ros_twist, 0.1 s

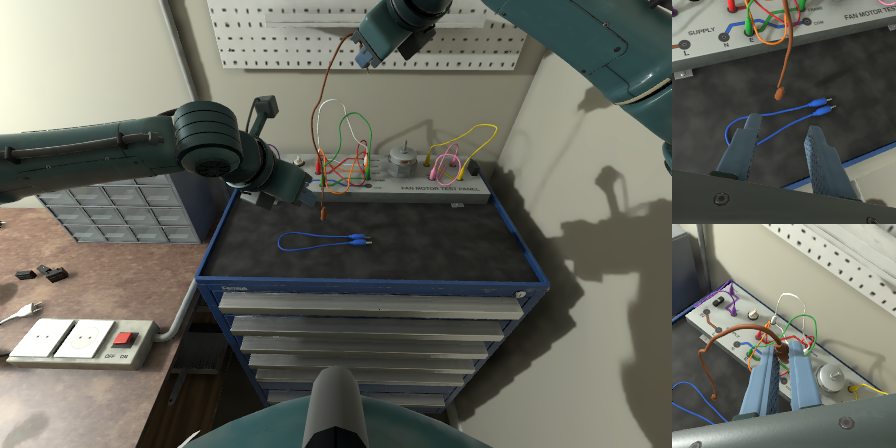R 614 -49 1312, 74 30 -60, 61 -67 42, 11. L 510 64 1123, 56 -33 -76, -52 -86 -1, 40. Base. Head 0 43. Camera 112 0 1426, 73 0 -68, 0 -100 0

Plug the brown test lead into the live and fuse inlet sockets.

right_twist: {linear: {x: 0.009, y: 0.022, z: 0.127}, angular: {x: 0.45, y: -0.31, z: 0.01}}
right_gripper: {position: 0.000}
left_twist: {linear: {x: 0.007, y: -0.047, z: -0.008}, angular: {x: 0.00, y: 0.04, z: -0.06}}
left_gripper: {position: 0.040}
cmd_vel: {linear: {x: 0.000, y: 0.000}, angular: {z: 0.00}}
head: {pan: 0.00, tilt: 0.00}
